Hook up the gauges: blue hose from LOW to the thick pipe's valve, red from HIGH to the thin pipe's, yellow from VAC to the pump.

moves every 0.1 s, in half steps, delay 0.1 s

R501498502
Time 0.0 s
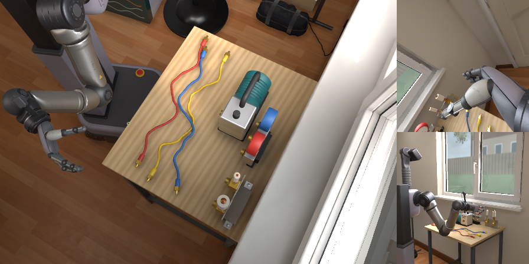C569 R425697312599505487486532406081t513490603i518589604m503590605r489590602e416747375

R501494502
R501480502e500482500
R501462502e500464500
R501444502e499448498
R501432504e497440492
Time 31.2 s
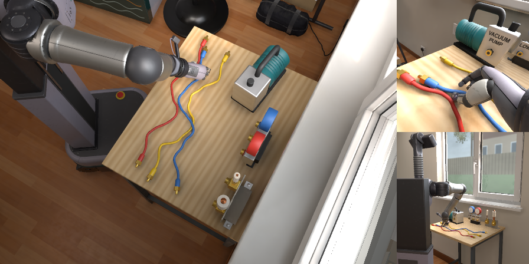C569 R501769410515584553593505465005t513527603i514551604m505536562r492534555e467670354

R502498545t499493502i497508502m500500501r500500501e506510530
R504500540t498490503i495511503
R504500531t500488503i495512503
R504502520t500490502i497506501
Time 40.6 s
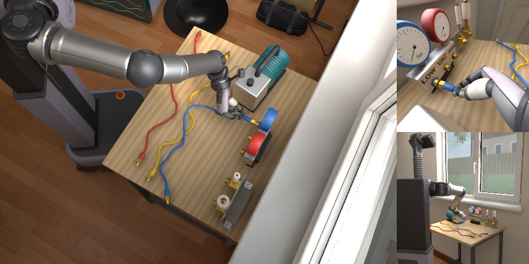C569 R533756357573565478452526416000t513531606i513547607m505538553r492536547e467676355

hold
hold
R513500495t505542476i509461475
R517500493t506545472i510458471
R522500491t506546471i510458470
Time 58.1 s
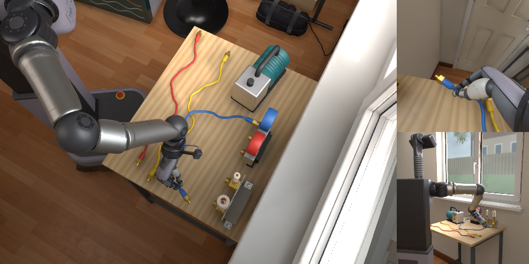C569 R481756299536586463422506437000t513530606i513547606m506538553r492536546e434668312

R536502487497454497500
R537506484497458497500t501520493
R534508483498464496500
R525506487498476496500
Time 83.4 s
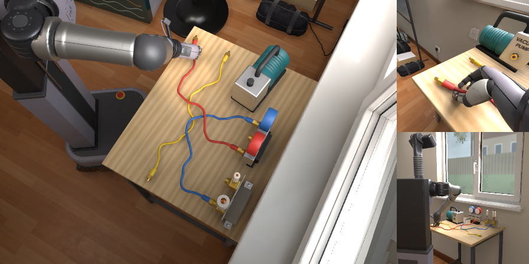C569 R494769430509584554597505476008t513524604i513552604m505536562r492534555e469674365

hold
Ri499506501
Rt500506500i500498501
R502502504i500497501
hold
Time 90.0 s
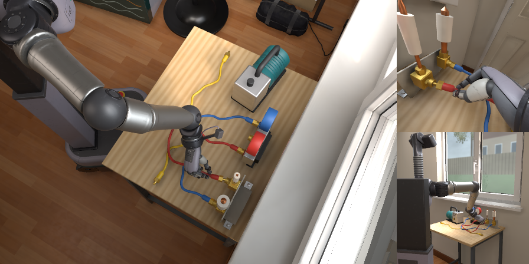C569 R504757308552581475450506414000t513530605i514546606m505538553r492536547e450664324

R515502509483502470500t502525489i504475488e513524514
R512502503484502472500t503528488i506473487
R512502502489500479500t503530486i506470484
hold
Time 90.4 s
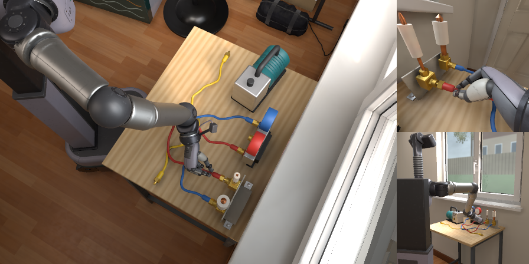C569 R506757310563570467450505414000t513530605i513546606m505538553r492536547e452667326

R508498499497500493500
R508498499
hold
hold
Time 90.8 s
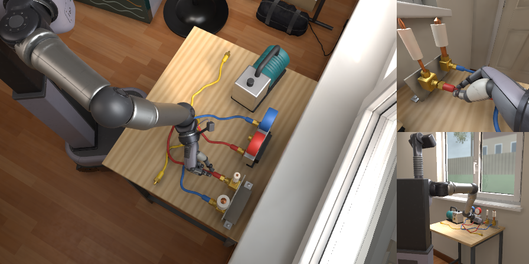C569 R506757310567566466450506414000t513530605i513546606m505538553r492536547e452668326

R514500496t505539478i509461475
R519502494t506542474i510459471
R525502493i510458470
R529502492t506542473
R531500491
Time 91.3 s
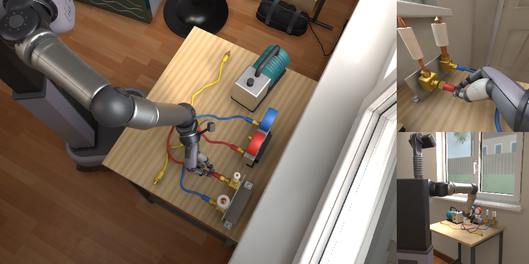C569 R507757310567566465450506414000t513531605i513547606m505538553r492536547e453669327

R532500489i510457469
hold
hold
hold
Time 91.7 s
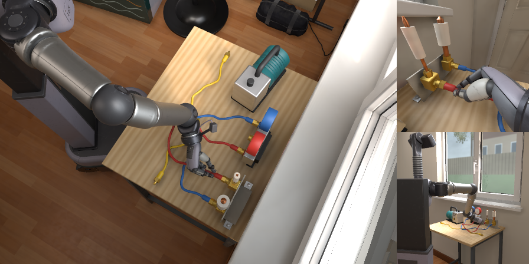C569 R508757310566566465450506414000t513531605i513548607m505538553r492536546e453669328

hold
R517500493t505538478i509459474
R509500496t505535480i509461476
R504500498t504533482i508463479
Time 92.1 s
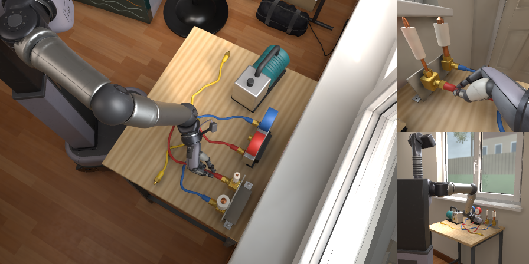C569 R508757310566566466450506414000t513532605i513548607m505538553r492536546e453669328

R499498503t504532483i508465480
R495498504t504531484i507466481
R495498504t504530485i507467482
Ri507467483
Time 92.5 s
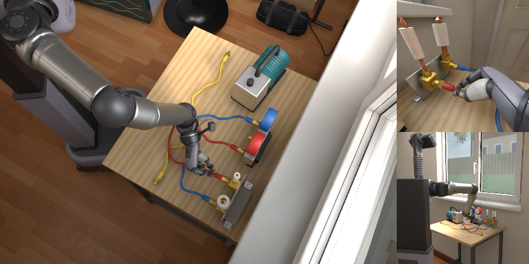C569 R507757310567566466450506414000t513531605i513548607m505538553r492536546e453668327

R497498503i507468483
Rt502523491i505474489
Rt501516494i503482493
hold
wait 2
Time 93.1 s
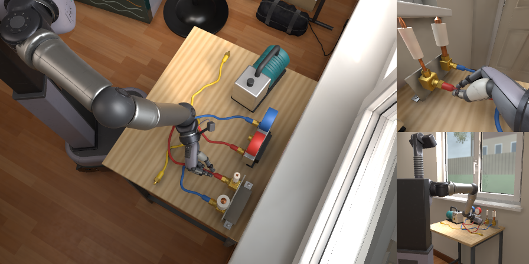C569 R506757310567566465450506414000t515530605i517547607m505538553r492536547e452668327

Rt500517494i500481492
Rt499512495i498485494m500500501r500500501
Rt499500498i498498498m500500505r500499504
Rt501490499i500510499m500497507r500498508
Rt501488500i500513499m500499504r500498508
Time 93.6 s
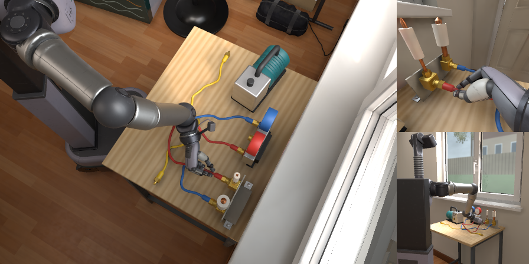C569 R507757310567565465450506414000t512530605i513547606m506538554r492536547e452668327

Rt500489500i499514499m500500502r500499507
Rt500495500i499507500m500500502r500500505
Ri500502500m500500504r500501504
Ri500499500
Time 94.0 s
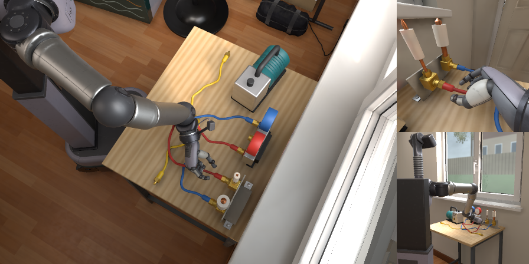C569 R507757311567565465450506414016t513519604i513560605m506536559r492533555e452668327

R491484504501510502500
R482462510502520504500r499500501
R476450515502534506500r499500500
R471450519504542505500
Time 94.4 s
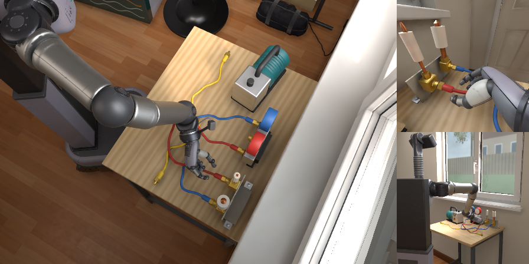C569 R506755311565566463446506416017t513519604i513560605m506536562r492534558e452667326

R469460520505546507500r500500499
R467468520505548507500r501500498
R465474519505548507500
R461480521507548506500
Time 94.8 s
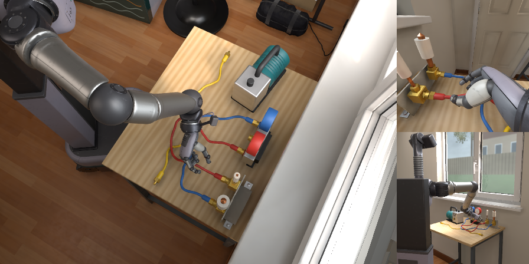C569 R500748313552569450427506432017t513519604i513560605m506536562r491534557e452664327

R458486520507548506500
R457490521506548504500
R457494521506548504500
R457498521508548503500
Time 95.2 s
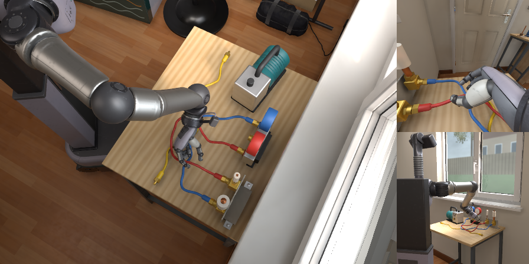C569 R494746315537572442413505451017t513519604i513560605m506536562r492534556e453664327

R456500519508548503500
R458502518508548503500
R457506516507548501500
R457510516509548501500
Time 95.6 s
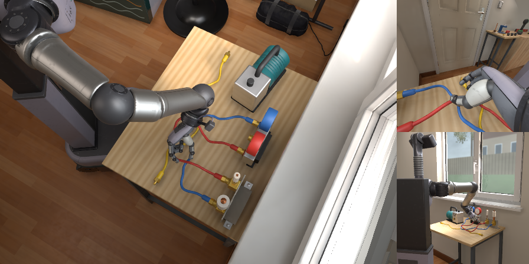C569 R486746319517576437402505480017t513519604i513560605m506536562r492534556e453665327

R458514514509548501500
R460518513509548501500
R465524510508548499500
R468530507508548499500
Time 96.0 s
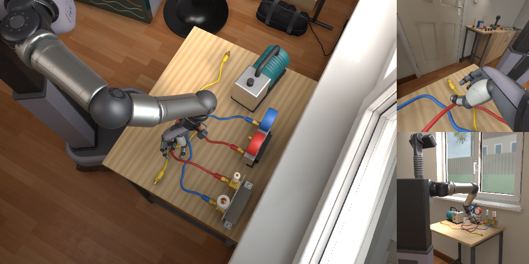C569 R479748321501579438400505505017t513519604i513560605m506536562r492534556e451667325

R475536502508548499500
R480540500508548499500
R486546497507542497500
R489550494507534495500
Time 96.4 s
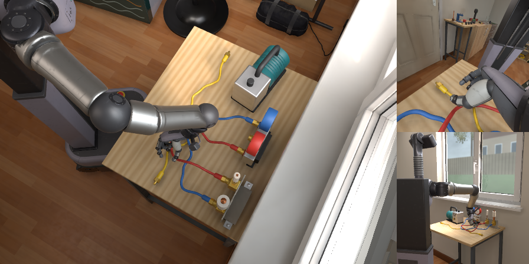C569 R473754322483582445407505536017t513519604i513560605m506536562r492534556e450671325

R493538494505522496500
R497522497
R498506501500504500500
hold
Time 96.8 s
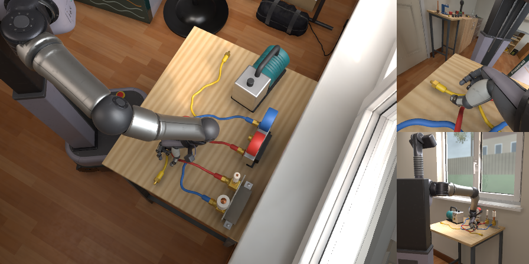C569 R472761321476584451413505550017t513519604i513560605m506536562r492534556e450676325

hold
hold
R493520488499506498500
R486540478499510498500t501507499i501493499m500500499r500500499
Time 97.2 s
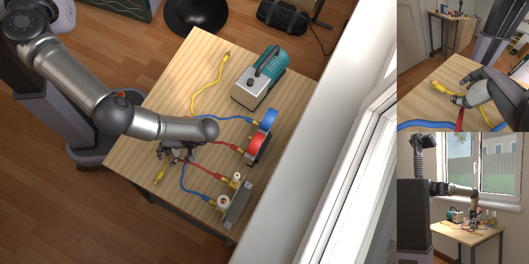C569 R472761321476584451414505550017t513519604i513560605m506536562r492534556e450676325

R483548475499510498500t500503500i500497500m500501500r499500500
R484540478t500507499i500494499r500500499
R491522489t501515496i502486496m500500498r500500498
R494510496500502500500t500503499i500497499m499500500r501500500
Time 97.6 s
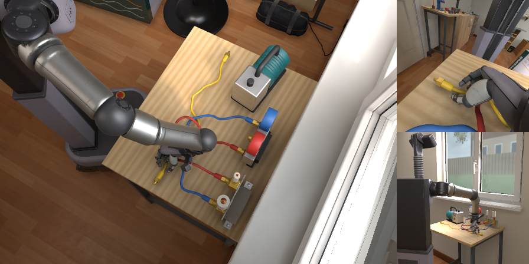C569 R469768317474584452416506555009t513524604i513555605m506537562r492534555e450680326

Rt499494501i499505501m500500501r500500501
Rt499490502i498509502
Rt500494502
Rt500498501i499506502
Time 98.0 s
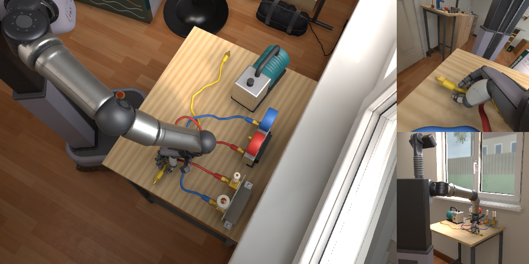C569 R469769316473584452417505555011t513522604i513553604m506537563r492534555e450681327

Rt500507500i500500501
R498502501i500499501
R497504499t500507500i500497501
Rt500505500i500497501
Rt500505500i500496500
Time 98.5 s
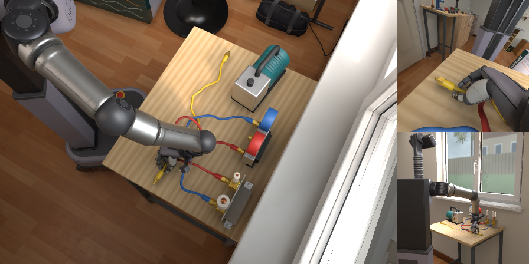C569 R469769317473584452417505555005t513527605i513552605m506537563r492534556e450681327

Rt500505500i500494500
Rt500505500i500493500
Rt500506500
Rt500508499i501491498
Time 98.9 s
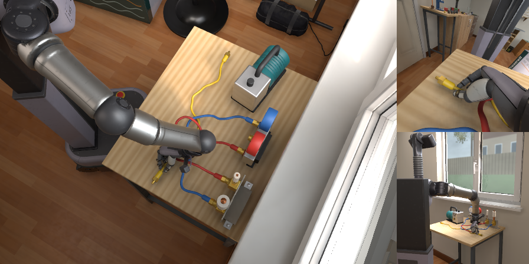C569 R469769317473584452417505555000t513530605i513550606m506537563r492534556e450681327

Rt500509499i502490497
R498492501499492498500t501514495i503485495m500500499r500500499
R493466503500480500500t502523490i504475489m500500497r500500497
R485446511500468500500t503532485i506466483
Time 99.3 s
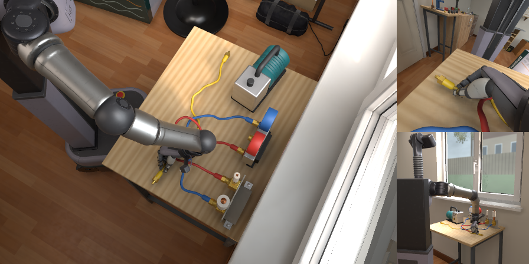C569 R469769317474584452416505555000t513532606i514549607m506537562r492534555e450681326

R480444519500458500500t501526490i503473488m500500497e474452465
R474456531500452500500t501519494i503480493m500500497r500500498e474466470
R471472534500450500500t501521492i503477491r500500498e480476478
R470482537500450500500t502524491i505475490m500500497r500500498
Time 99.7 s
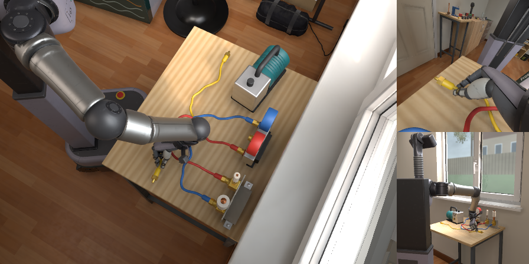C569 R467761319485584448407505536000t513532606i513548607m506537559r492534552e446673321

R469490539500452500500t502527489i505473488r500500498
R474490541500452500500t502529488i505471486m500500497r500500498
R481488543500452500500t503532486i506469484r500500498
R494484542500450500500t503532485i506467483m500500498r500501498
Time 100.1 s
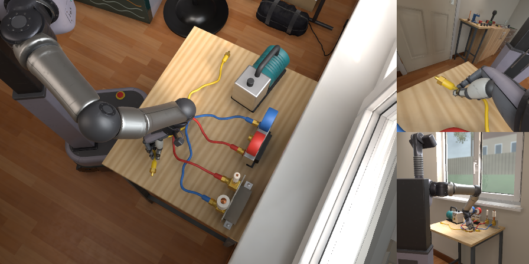C569 R462759325500584445400505508000t513532606i513548607m506537556r492534550e445671319

R504480540500450500500t503532485m500501498
R513476536500450500500r500501499
R521472534500452500500t502525490i505473488r500501499
R529470533500452500500t501518494i503480493
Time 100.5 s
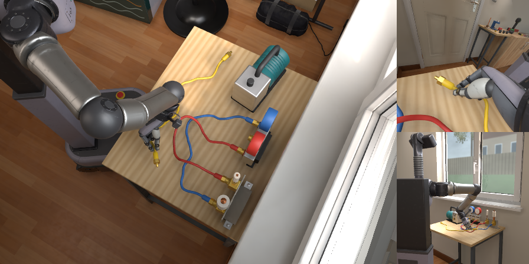C569 R463756331516584448402506480000t513532606i514548607m506538553r492535548e447668321

R541464535500452500500
R551458537500450500500
R560456538500450500500
R563456536500450500500
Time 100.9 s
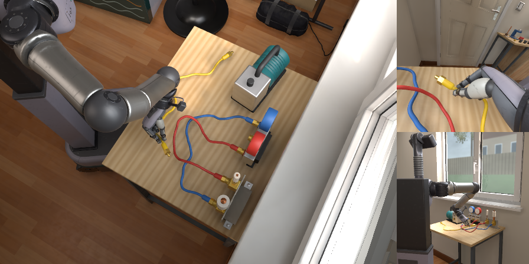C569 R468752336528584453410506457000t513532606i514548607m506538553r492536547e450665324

R566458533500450500500t501521492i503478491
R570460531500450500500t502524491i504475490e514476518
R576464531500450500500t501522492i503477491e511480515
R587470530500458500500t500519494i502480493
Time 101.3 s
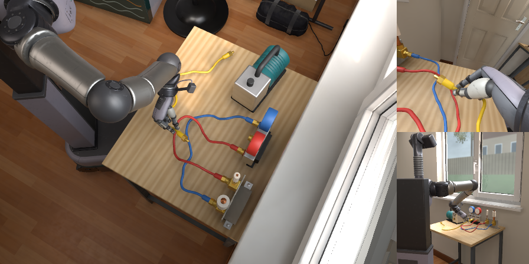C569 R481744343541584465429506430000t514532606i515548607m506538553r492536547e453660327

R607478531499468498500
R622492526499480498500
R631512522499486498500
R624540515500490500500t501521492i503478491
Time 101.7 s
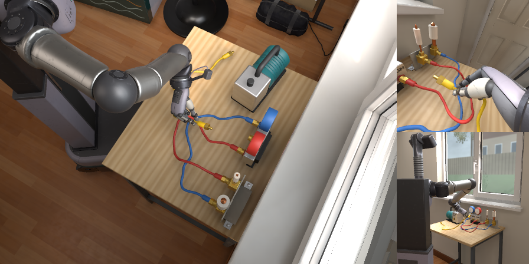C569 R498740348548584474444506417000t513532606i514548607m506538553r492536547e457658333

R609568506500492500500t501524491i503475490
R584582497500492500500t502527489i505472487
R557584491t502529488i505470486
R531566491t503531486i506468484
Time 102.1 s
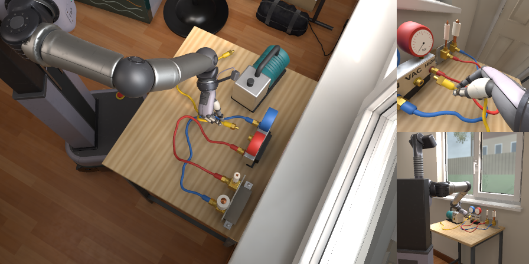C569 R517749349548584476449505414000t513532606i514548607m506538553r492536547e464666344

R513540495t503532485i507467483
hold
Rt502526490i505473488
Rt501519494i503480493r500501499
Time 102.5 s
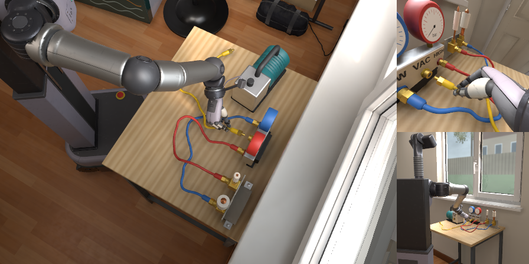C569 R521758348549584477450505414000t513532606i513548607m506538553r492536547e465672348

hold
hold
R498498501i499480492
hold
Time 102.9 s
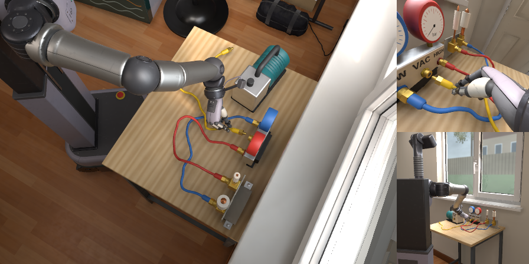C569 R521758348549584477450505414000t516532606i518548607m506538553r492537546e465672348

hold
hold
Ri501478492
hold
